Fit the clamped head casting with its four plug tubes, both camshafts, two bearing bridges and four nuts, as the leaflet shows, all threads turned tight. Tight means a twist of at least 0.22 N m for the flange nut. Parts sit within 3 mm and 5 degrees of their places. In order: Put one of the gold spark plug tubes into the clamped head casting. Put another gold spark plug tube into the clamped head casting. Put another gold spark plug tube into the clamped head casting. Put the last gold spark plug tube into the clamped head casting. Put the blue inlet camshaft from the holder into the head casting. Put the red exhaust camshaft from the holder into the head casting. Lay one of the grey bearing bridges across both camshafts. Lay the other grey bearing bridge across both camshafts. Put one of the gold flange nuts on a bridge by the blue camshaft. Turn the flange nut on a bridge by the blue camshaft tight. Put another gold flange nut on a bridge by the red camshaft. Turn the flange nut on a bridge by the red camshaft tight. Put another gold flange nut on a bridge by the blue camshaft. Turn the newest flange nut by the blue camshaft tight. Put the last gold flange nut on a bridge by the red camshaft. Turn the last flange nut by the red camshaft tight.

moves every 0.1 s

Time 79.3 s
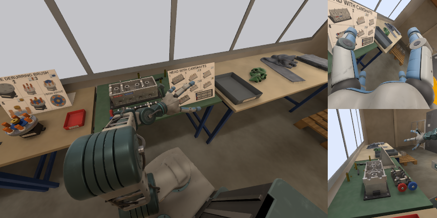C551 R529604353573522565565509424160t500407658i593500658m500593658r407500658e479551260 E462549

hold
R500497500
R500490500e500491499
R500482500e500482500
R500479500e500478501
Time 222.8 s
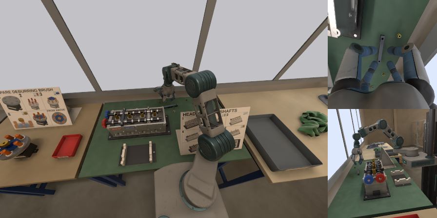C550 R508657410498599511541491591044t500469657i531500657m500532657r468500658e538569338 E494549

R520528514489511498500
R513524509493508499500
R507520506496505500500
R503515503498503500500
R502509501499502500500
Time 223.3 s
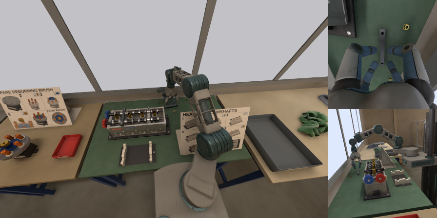C550 R513668413500600500551500586044t500468657i531500657m500532657r468500658e537579349 E494549

R500504500
hold
hold
hold
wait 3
R501507500
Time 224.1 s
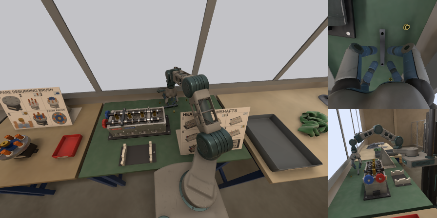C550 R514669414500600500551500586044t500468657i531500657m500532657r468500658e537580350 E494549

R501515500
R501520500
R500521500
R500519500
R500515500r501500500
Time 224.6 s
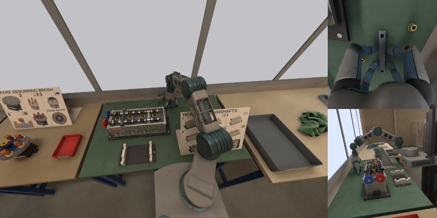C550 R514678414500600500551500586044t500468657i531500657m500532657r468500658e536584352 E494549

R500510499t500505498i493500498m500492497r508500497
R500506500t500502500i499500501m500498500r502500500
Rt500506498i491500497m500490497r510500497
Rt500498501i502500501m500502501r498500501
Rt500505498i491500497m500492497r508500497
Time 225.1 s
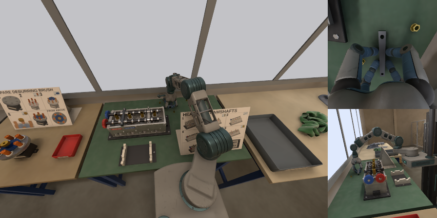C550 R514682414500600500551500586034t500472656i526500656m500526656r475500656e536585353 E494549

Rt500502502i499500502m500499502r501500502
hold
Rt500502502i505500502m500505502r495500502
Rt500505500
Rt500506500
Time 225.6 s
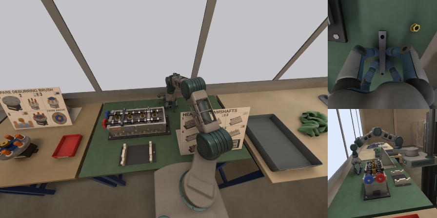C550 R514682414500600500551500586031t500477658i527500658m500527657r473500658e536585353 E494549

Rt500506500
Rt500506500
Rt500505498i493500498m500494498r507500498
Rt500511494i482500493m500483493r518500493
Rt500512492i478500489m500479490r521500490
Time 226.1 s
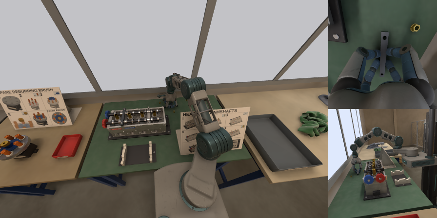C550 R514682414500600500551500586021t500483657i525500657m500523656r480500655e536585353 E494549

Rt500515491i476500487m500479489r520500489
Rt500517490i472500485m500477488r520500489
Rt500518489i471500484m500476487r521500488
hold
R500499500
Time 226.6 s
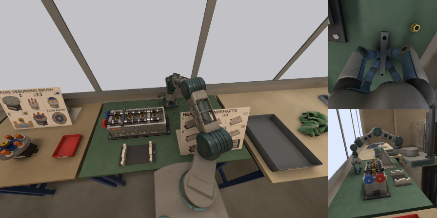C550 R514682414500600500551500586020t500484656i524500656m500523655r482500654e536585353 E494549

R500493500i471499484m501476487r520499489
R500485500
R500476499500499499500
R498469497500496499500t500519489i469499482m501474485r522499487
R492460491500491500500t500521487i466499478m501470482r525499484
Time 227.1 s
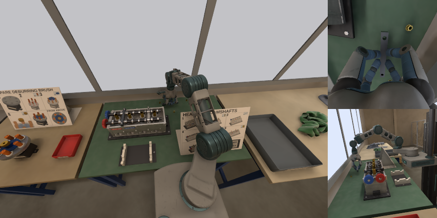C550 R513670412500600500547500588019t500484656i524500656m500522655r482500654e536580350 E494549

R487454484500485500500t500524485i462499475m501467479r529499481e501480481
R482454478500480500500t500525484i461499473m501465477r530499479
R478458473499478500500i461499473m501466477r530499479
R475462470499476500500i461498473m502466477r530498479
R474464468499475500500t500524484i461498473m502466477r530498479
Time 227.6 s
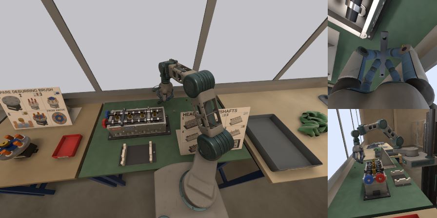C550 R502647399500600501509499600019t500484656i524500656m500522655r482500654e536568338 E494549

R473466465499474500500i461498473m502466477r530498479
R472469463499472499500i461498473m502466477r530498479
R471472462499471499500t501524485i461498473m502466477r530498479
R470476461499470500500i461498473m502466477r530498479
R469481459499469500500t501524485i461498472m502466477r530498479
